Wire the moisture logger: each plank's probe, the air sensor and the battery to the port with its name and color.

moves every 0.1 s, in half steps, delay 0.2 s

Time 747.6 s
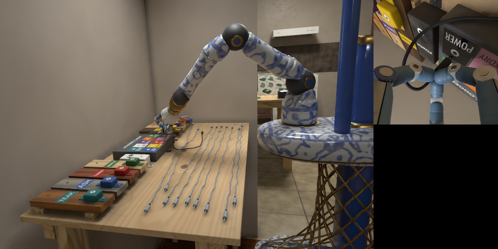C514 R465580568459564565439533428001t500491633i506503630m492506634e546486502

R497510502
R498510501
R500510500
R503512501t500505497
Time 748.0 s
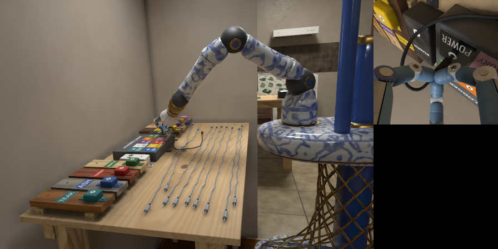C514 R464582568459564565439533428001t500491633i506503630m492506634e544488502

Ri497498499m507494495
Rt500506496i497498498m508494494
hold
hold
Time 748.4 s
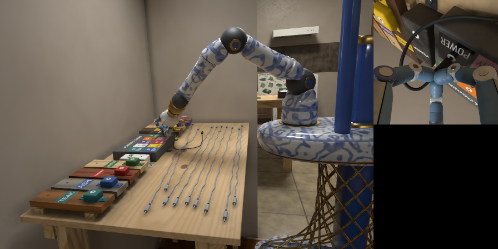C514 R465583568459564565438533428001t500490633i505503630m492506634e544489502

R499510498t500509493i493496495m512492490
R501512497t500513490i488493490m516489485
R501516497m517489485
R501520497
R500520500
R500520500
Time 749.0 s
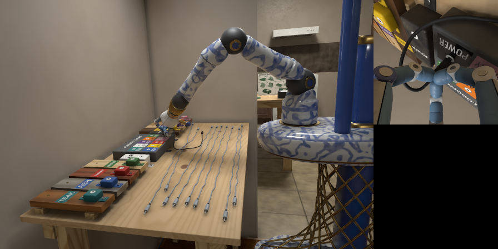C514 R465584568459564565438533428000t500491633i505503630m492506634e543490501

R500524500
R498526501
R498526501
R499524503499500498500
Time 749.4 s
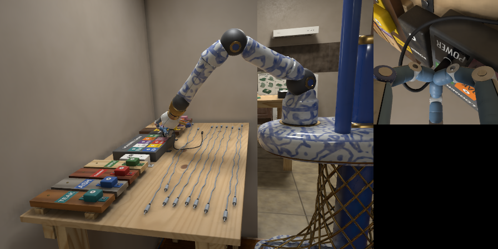C514 R465584568459564565438533428000t500490633i504502629m492505633e543490500

R499518503
R499510503
R499506503
R499502503
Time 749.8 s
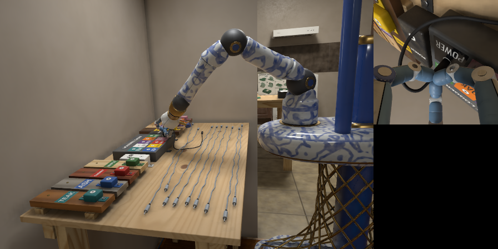C514 R465584568459564565438533428000t500490633i504502629m491505633e543490500

R499500503
R499500503
hold
Rt500512492i490494492m515490486
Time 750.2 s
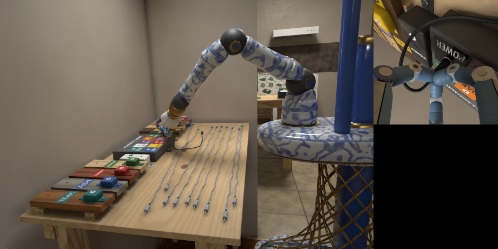C514 R465584568459564565439533428000t500490633i505503630m492506634e544489501

Rt500513490i488493490m517489484
hold
Rt500513490
Rt500508493i494496494m511492489
Rt500498497i504502499m500498495
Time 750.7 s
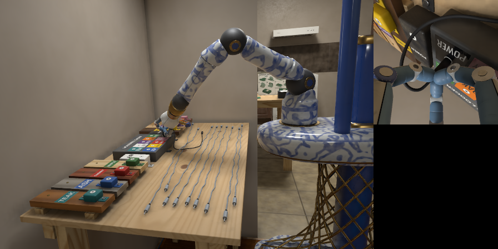C514 R465584568459564565439533428000t500491633i505503630m492506634e544489501

Rt500491500i511506503m492503499
Rt500490500i511507503m490504499
Rt500491501
R500502500m496502501
hold
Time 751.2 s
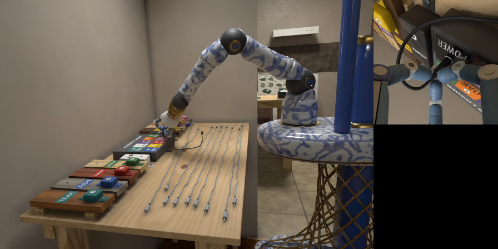C514 R465584568459564565439533428014t500484632i512507631m487507632e544489501

R502500499
R506494494t500500501
R511484487
R516470476t500501501
